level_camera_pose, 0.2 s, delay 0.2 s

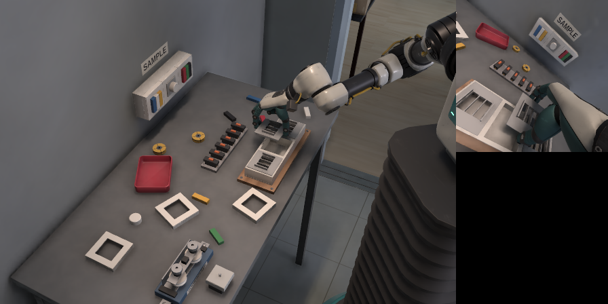R 126 957 1131, 0 100 0, -89 0 46, 73, tips 16 0 125, 24 88 126, 6 88 126, -10 42 56, -22 41 51. Base. Camera 1042, 0 68 73, 100 0 0
R531739533500600500411500546073t500500500i500500500m500500500r500500500l500500500 B500500500

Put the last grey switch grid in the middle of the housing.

R535742525500600500411500546059t500512501i500496500m500492499l501499501
